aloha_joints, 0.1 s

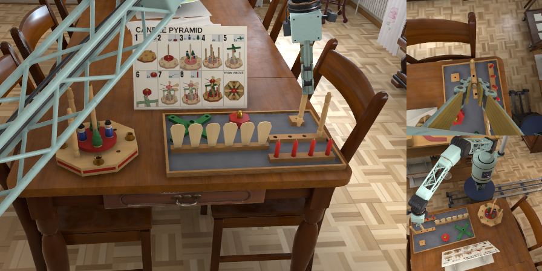R joints 46 54 54 -11 65 -118, 717 -808 973, -4 -21 -98, -97 25 -1, 16. Torso joints 33. Base. Camera -358 -345 1544, 82 -11 -57, -11 -99 4
[0.810, 0.946, 0.936, -0.196, 1.137, -2.057, 0.09, 0.033, 0.000, 0.000, 0.000]

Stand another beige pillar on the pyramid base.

[0.763, 0.872, 1.058, -0.214, 1.107, -1.988, 0.05, 0.034, 0.000, 0.000, 0.000]
